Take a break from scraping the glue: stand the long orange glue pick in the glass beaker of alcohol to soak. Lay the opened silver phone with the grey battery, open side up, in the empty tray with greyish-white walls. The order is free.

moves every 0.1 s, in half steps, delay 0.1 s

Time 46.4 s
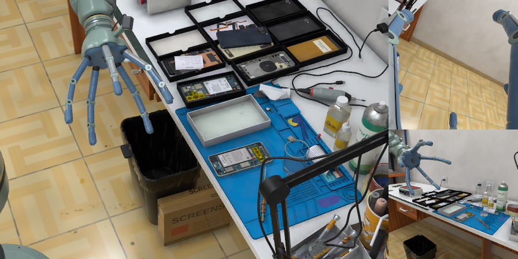C546 R470712462527531409407533484182t500400692i595469692m559581692r441581692l405469692e423644540

hold
Ri504499499l496499499
Ri515495493l485495493
Ri527491486l473491486
Ri530490483l470490483
Ri525492483l475492483
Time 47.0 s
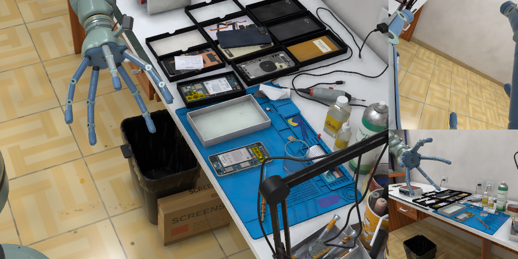C546 R470712462527531409407533484182t500400691i618462681m559581692r441581692l382462681e423644540

Ri515495488l485495488
Ri506498494l494498494
Ri505498495l495498495
Ri503499497l497499497
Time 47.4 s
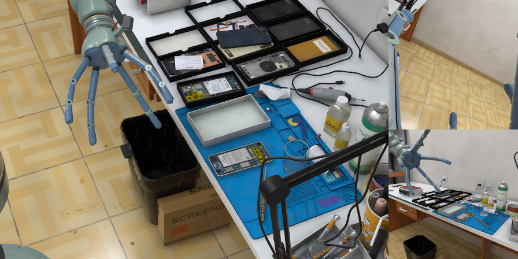C546 R470712462527531409407533484182t500400692i635456669m559581692r441581692l365456669e422644540

R505500502504502498500t500506500m497495500r503495500
R512498503508502494500t500512500m493491500r507491500
R522498505515504491500t500511500m493491500r507491500
R528498507520506486500t500508500m494491500r506491500
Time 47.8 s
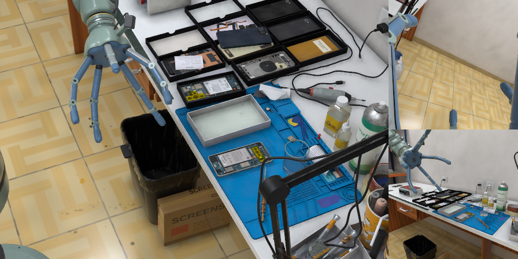C546 R473712463527535410408537487165t500412692i636456668m552572692r448572692l364456668e424641539

R535496508525508484500t500506500m494491500r506491500
R540496510529510482500t500505500m494491500r506491500
R543496511530510479500t500506500m494491500r506491500
R545496512530508479500t500507500m495493500r505493500
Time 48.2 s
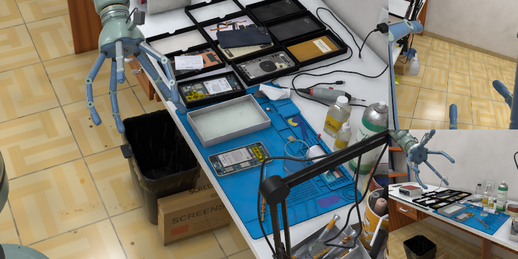C546 R481712465526549416414551503141t500420692i636456668m544560692r456560692l364456668e430632533

R544496513530508479500t500508500m498497500r502497500
R542496509530508479500t500508500m498498500r502498500
R542498509532508478500t500502500i502499498m497496500r503496500l498499498
R541498512532508478500t500515500i499500501m488484499r512484499l501500501
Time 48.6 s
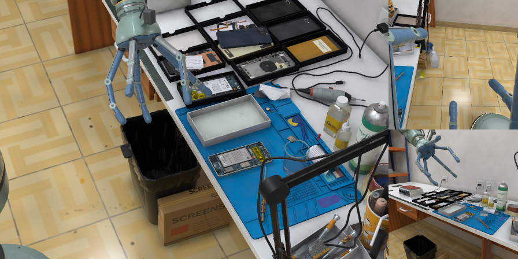C546 R491713468529562427424561521126t500429692i635456668m540555692r460555692l365456668e433624525

R540496510530508479500t500502500i503499497m500501500r500501500l497499497
R542498509530508479500
R542498509532508478500
R540498510532508478500i503499497l497499497
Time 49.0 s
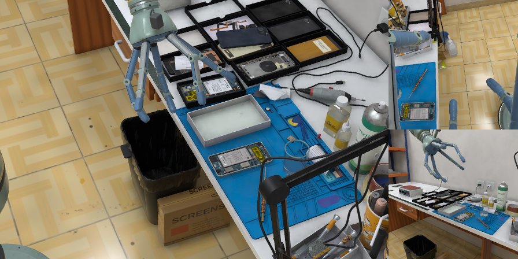C546 R500713471535572440436565540125t500431692i636456668m540555692r460555692l364456668e436619518

R540496510530508479500
R542498509531508481500
R542500509531508481500
R540500510530508479500i503499497l497499497
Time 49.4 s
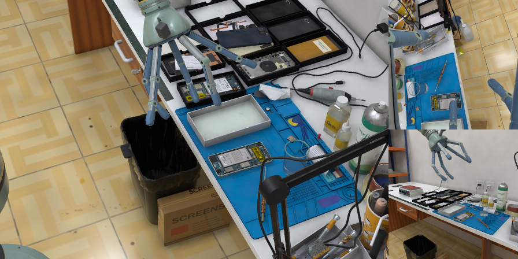C546 R509713474542578454449563559126t500431692i636456668m540556692r460556692l364456668e439615511

R535500508528508480500
R533500509527506483500
R528500507524506485500
R525500506520506486500
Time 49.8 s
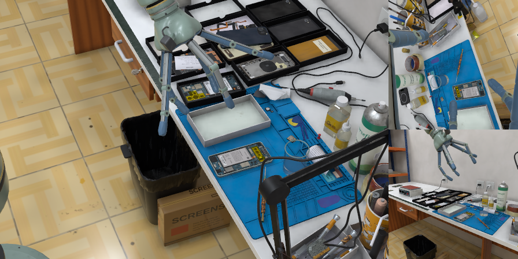C546 R517713476550579466461556573126t500431692i636456668m540556692r460556692l364456668e440614506

R520500504515504489500
R516500501512502492500
R507500501507502497500
R503500501
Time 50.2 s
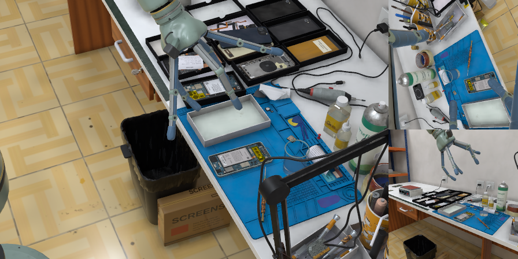C546 R521713477554579472466552578126t500431692i636456668m540556692r460556692l364456668e441614503

R501500502502500499500
R500500500
hold
R500504500
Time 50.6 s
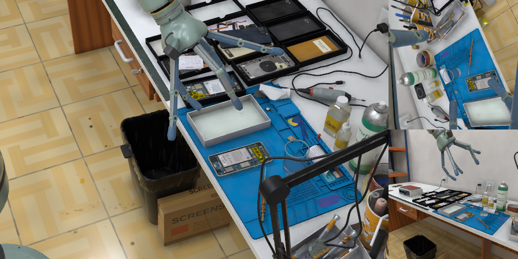C546 R521713477555579472466551579126t500431692i636456668m540556692r460556692l364456668e441613503

R500514500e497516504
R500528500e497530504
R500540500e499540503
R500550500e502548504
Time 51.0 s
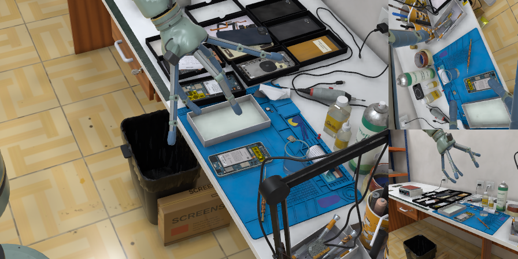C546 R521718477554579472466551579126t500431692i636456668m540556692r460556692l364456668e441619504

R500546500e501546502
R500544500e500544500
R500542500e500542500
R500542500e500542500
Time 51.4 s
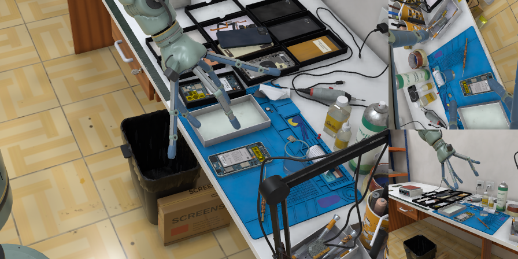C546 R521729477555579472466551579126t500431692i636456668m540556692r460556692l364456668e441629504

R500540500e500540500
R500540500e500540500
R500540500e500540500
R500540500e500540500
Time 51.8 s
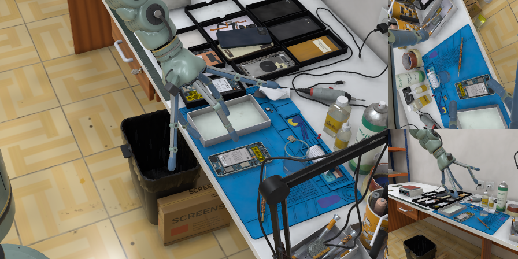C546 R521737477555579472466551579126t500431692i636456668m540556692r460556692l364456668e441638504

R500540500e500540500
R500538500e500538500
R500536500e499536498
R500530500e496532497
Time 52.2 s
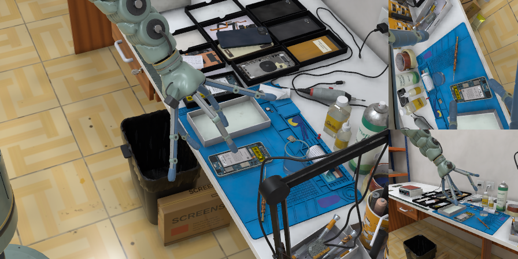C546 R521745477555579472466551579126t500431692i636456668m540556692r460556692l364456668e441646504

R500520500e496522497
Re497510499
hold
hold
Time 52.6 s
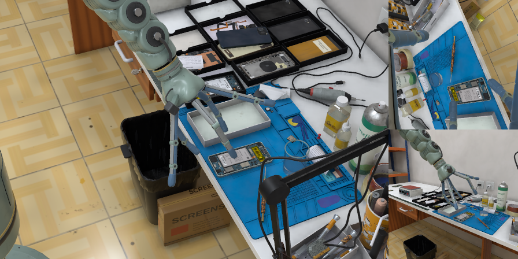C546 R521748477555579472466551579126t500431692i636456668m540556692r460556692l364456668e441649504

hold
hold
R505510511503500505500t500504500i502499498m498497500r502497500l498499498
R510522526508500512500t500510500m495492500r506492500
R516534539513500518500t500511500m493491500r507491500
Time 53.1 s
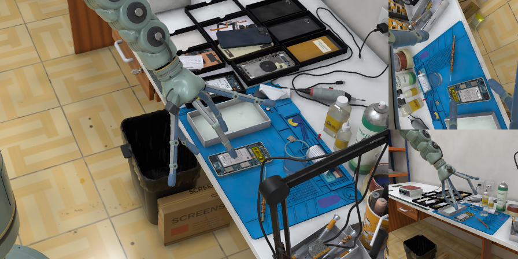C546 R521749479552581473465549580121t500434692i637456667m539554692r461554692l363456667e444649502

R521538545515500524500t500508500m493491500r507491500
R523542549519500526500m497496500r503496500
R524546551519500526500t500504500m497496500r503496500
R526546550519498526500m498497500
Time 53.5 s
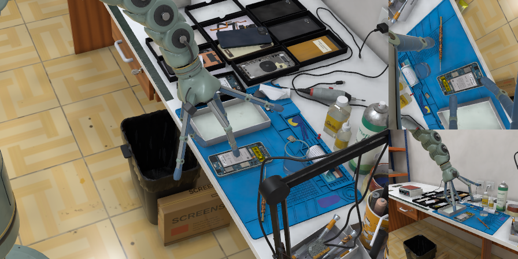C546 R525758490537591483458532585098t500444692i638455666m532544692r468544692l362455666e458654495

R526548550519498526500t500509499i499500500m494492499r506492499l501500501
R523550540518500525500t500502500i501500499m499499500r501499500l499500499
R521552530513500523500i503499497
R520550519509500520500t500498500i503499497
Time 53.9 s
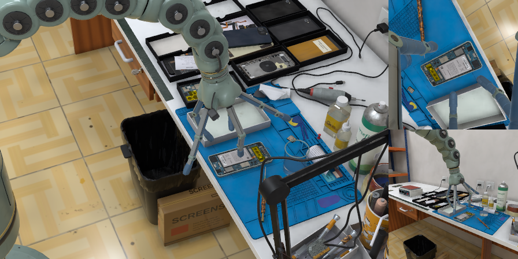C546 R529769499517598495454512588087t500450692i634456669m529540691r471540691l363455667e472669493

R519548513506500517500i504499496
R516542506504500514500
R511534506502500510500
R506518504i505498495
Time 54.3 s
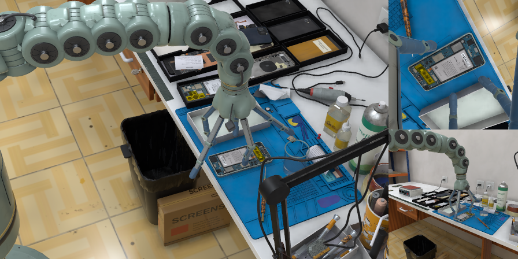C546 R532778502504600499453503588090t500449691i635456669m530541692r470541692l364456668e480688494

R503508501
hold
Ri503499497
hold
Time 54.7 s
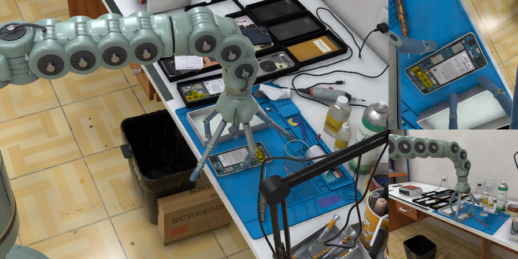C546 R532780502503600500452502588090t500449691i637455667m530541692r470541692l364456668e480689494

R503504501501502502500
R502508499
R501514497500504504500
R501512497
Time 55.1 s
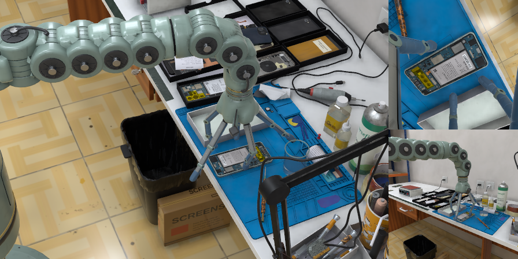C546 R532781502502600500453501589090t500449691i637455667m530541692r470541692l364456668e481694493

R502516499501504502500e505528491
R497512499e505522491
R500514500e500516496
R498512501e503510501
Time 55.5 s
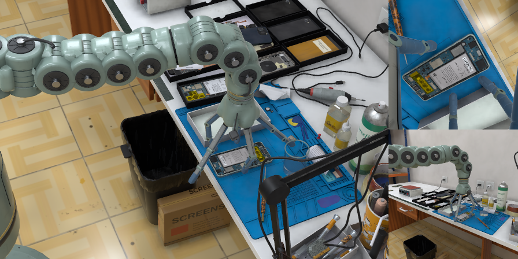C546 R532784502501600500455500590090t500449691i637455667m530541692r470541692l364456668e482699492

R499508498e502510499
R500508500e504510498
R503502501e504504500
R502506499e501502502
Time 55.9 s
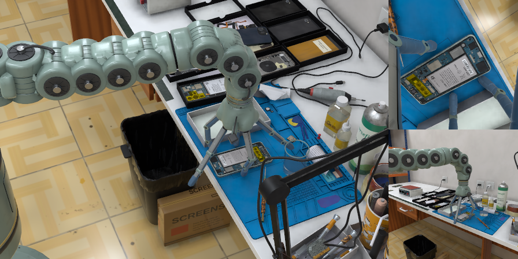C546 R532785502501600500456500590090t500449691i637455667m530541692r470541692l364456668e482700492

R498510501e504504503
R500508500e502506499
R500504500e504504498
R500500500e501502502
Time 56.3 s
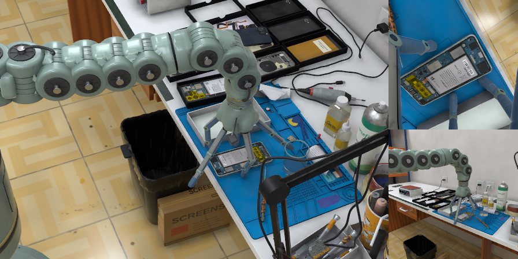C546 R532787502501600500456500590090t500449691i637455667m531542692r470541692l364456668e482701492

Re499504503
R500500500e501500502
Re501498502
hold
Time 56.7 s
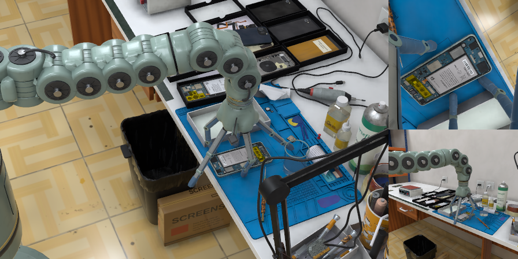C546 R532786502501600500456500590090t500449691i637455667m530542692r470541692l364456668e482702492

hold
R501502497t500505500i501500499m497496500r503496500
Rt500511500m494491500r506491500
Rt500512500m493490500r507490500
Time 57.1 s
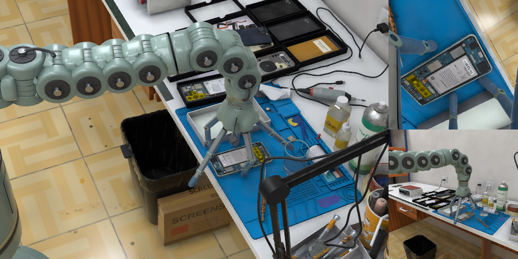C546 R532787502500600500456500590086t500452691i636456668m530541692r472539692l364456668e482702492

Rt500502499m498497499r501498499l498499498
R502504499t500516496i499500500m491487497r508488497l501500501
Rt500532490i495501504m482476493r517477492l506502505
R500504500t500540487i492502506m478470491r521471490l510503509
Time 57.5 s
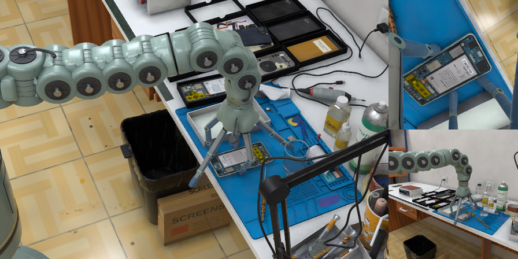C546 R532787502500600500456500590076t500457691i632457672m528538691r475535691l364456668e482702492

Rt500539486i494502505m480472491r520473490l509503508
Rt500544484i496501503m478470490r521470489l509503507
R502504499i499500501l507502505
Rt500543485i498501501m479470491r521470490l504501503
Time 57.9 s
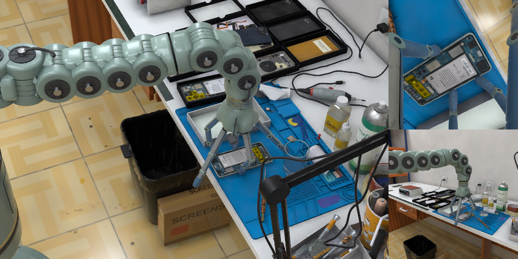C546 R532787502500600500456500590073t500458691i622461680m526536691r476533691l379461680e482702492

hold
Rm479470491r520470490
Ri504499497m479470491r520470490
Rm479470491r520470490
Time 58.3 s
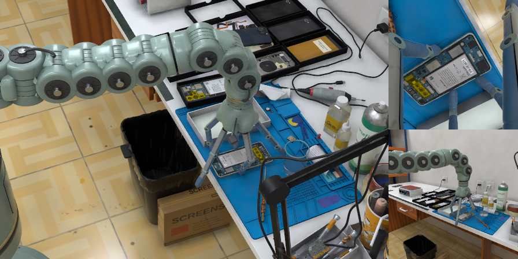C546 R532787502500600500456500590073t500458691i613463685m526536691r476533691l381461681e482702492

Rm480470491r520470490l501500500
Ri507498495l493498495
Rl493498495
Rl493498494
Ri507498495l493498494
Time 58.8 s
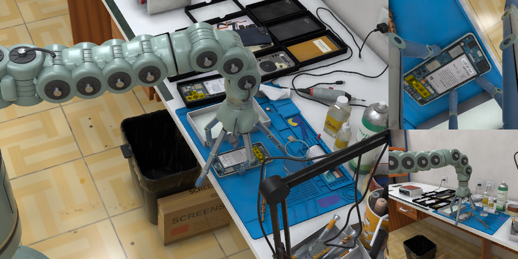C546 R532787502500600500456500590073t500458691i614463685m526536691r476533691l374459677e482702492

hold
Ri507498495l493498495
Ri507498495l493498494
hold
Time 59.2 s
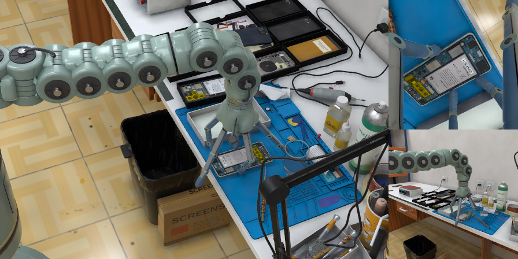C546 R532787502500600500456500590073t500458691i615463684m526536691r476533691l371458674e482702492

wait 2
R502502499
R502500499
R502498499
R502496499
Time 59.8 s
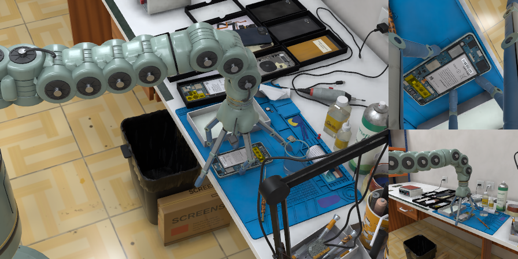C546 R532787502500600500456500590073t500457691i616462684m526535691r476533691l367457670e482702492

R500492500e502524499
R500488500e502520499
R503482501e499478498
R498472501501500497500e496434497
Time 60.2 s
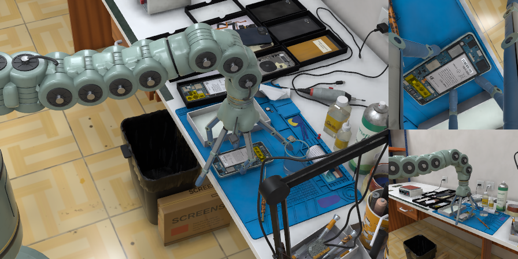C546 R532785502501600500456500590072t500457691i616462684m526535691r476533691l367457670e482703492

R499466503502500495500e489420496
R494462507502500495500e486424498
R490464520502500495500e485438509
R487476537503498496500
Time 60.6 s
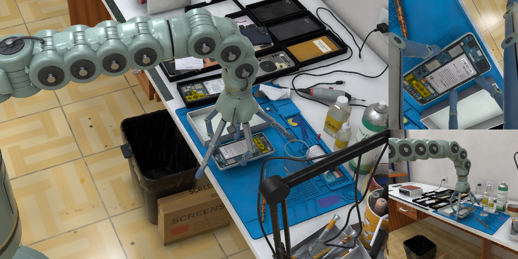C546 R532778504505600501456501590072t500457691i616462684m526535691r476533691l367457670e479687492

R483488554
R481494559501498497500
R480500565
R478500561
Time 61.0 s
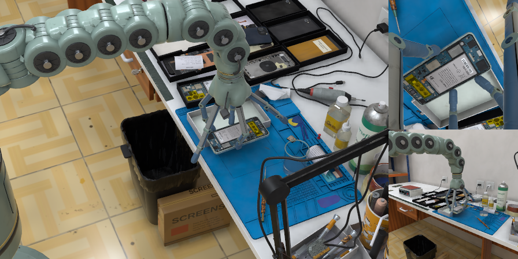C546 R528776516506600502454501589072t500457691i616462684m526535691r476533691l367457670e476684499

R480500560502498499500
R482500557
R485498549502498499500
R487502544
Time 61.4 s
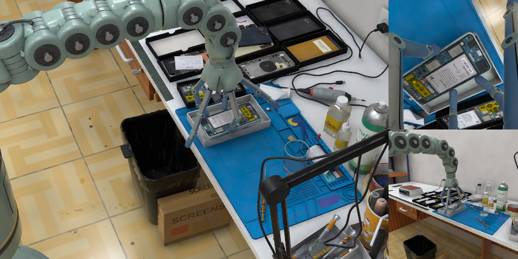C546 R525776528507600503453501589072t500457691i616462684m526535691r476533691l367457670e473684507

R489506529
R494512516499500503500
R499508507
hold
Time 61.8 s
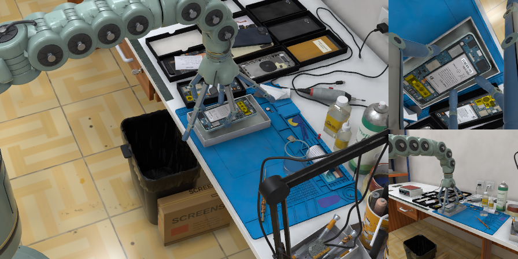C546 R523778533505600503453500588072t500457691i616462684m526535691r476533691l367457670e473687510

R500498500
hold
R500500500
R500508500
